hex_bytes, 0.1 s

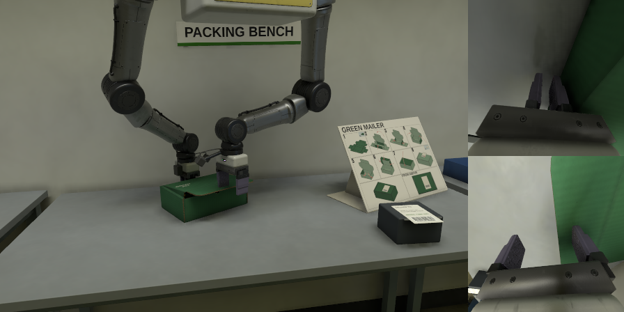R -14 329 970, 0 100 0, -60 0 80, 84. L -183 406 1196, 0 100 0, 61 0 -79, 16. Base. Camera 1245, -1 24 97, 100 3 0

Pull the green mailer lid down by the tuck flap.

7FC7E38728008008001B8800800800800800800D3D800800800
